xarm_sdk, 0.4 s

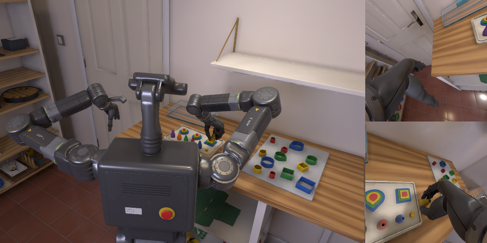R 448 -215 88, 1 -1 -100, 34 -94 1, 16, tips 15 30 124, 24 61 125, 7 62 124, -10 42 56, -22 41 51. L 447 272 136, 0 0 -100, -100 0 0, 96, tips 15 12 123, 21 -106 124, 4 -106 125, -13 -107 122, -28 -104 102. Base. Camera -617 -131 758, 87 5 -49, 8 -100 2
right.set_servo_cartesian([447.6, -214.6, 88.4, 179.4, -0.1, 20.0])
right.set_gripper_position(144)
right.move_thumb(15.0, 30.4, 123.6)
right.move_index(23.9, 61.1, 124.7)
right.move_middle(6.5, 62.1, 124.5)
right.move_ring(-9.7, 42.0, 56.1)
right.move_little(-21.9, 41.5, 50.6)
left.set_servo_cartesian([446.8, 272.2, 135.6, -180.0, 0.0, -90.0])
left.set_gripper_position(850)
left.move_thumb(15.1, 12.0, 123.1)
left.move_index(21.1, -105.7, 124.2)
left.move_middle(4.0, -106.2, 125.3)
left.move_ring(-12.5, -106.9, 121.5)
left.move_little(-28.1, -104.4, 102.2)
base.move(0.0, 0.0, 0.0)

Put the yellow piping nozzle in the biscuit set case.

right.set_servo_cartesian([436.2, -185.2, 52.8, 179.9, 0.1, 20.0])
right.set_gripper_position(11)
right.move_thumb(15.9, 42.3, 120.1)
right.move_index(22.8, 55.4, 122.8)
right.move_middle(6.3, 56.4, 122.3)
right.move_ring(-9.8, 42.1, 55.9)
right.move_little(-21.3, 41.0, 51.4)
left.set_servo_cartesian([447.0, 272.0, 135.5, -179.9, 0.0, -90.0])
base.move(-0.1, 0.0, 0.0)
